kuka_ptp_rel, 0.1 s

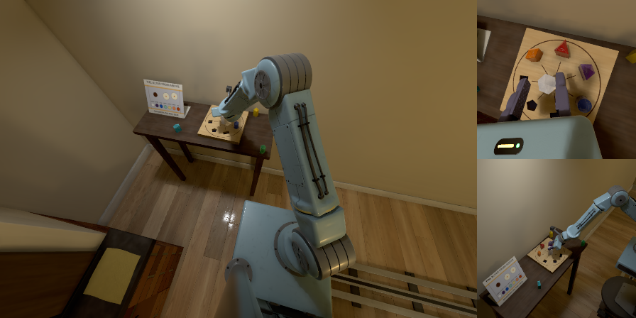R joints -32 48 10 98 -133 22 -53, 604 401 107, 65 31 -69, 44 -90 1, 44. Torso joints 508. Camera 5 200 699, 48 11 -87, 23 -97 0

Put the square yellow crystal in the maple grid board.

PTP_REL {A1 -2.07, A2 -1.55, A3 -3.49, A4 0.02, A5 4.25, A6 -1.56, A7 -0.98}
